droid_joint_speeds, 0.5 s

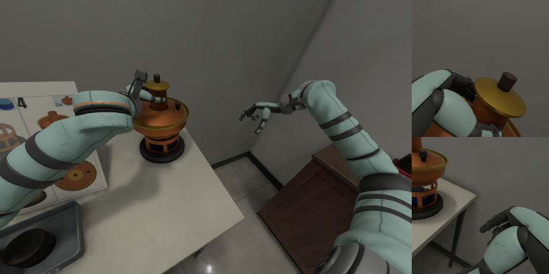R joints 6 83 38 101 132 -89 45, 485 -431 159, -2 47 -88, 100 4 0, 47, tips 13 -1 105, 13 79 106, 6 37 62. L joints 88 19 -41 96 39 -82 149, 631 -145 226, 35 -87 -35, -93 -37 0, 44, tips 13 -10 104, 19 -66 106, 2 -67 105. Torso joints 117. Base. Head -32 26. Camera 235 -51 425, 60 -47 -65, -50 -85 16

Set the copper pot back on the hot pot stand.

[0.00, 0.00, 0.00, 0.00, 0.00, 0.00, 0.00, 0.42, 0.000, 0.000, 0.000, 0.000, 0.000, 0.000, 0.000, 0.000, 0.000, -0.01, -0.03, -0.02, -0.04, -0.05, 0.04, 0.00, 0.64, 0.000, 0.000, 0.000, 0.000, 0.000, 0.000, 0.000, 0.000, 0.000, 0.000, 0.000, 0.000, 0.000, 0.00, 0.00]
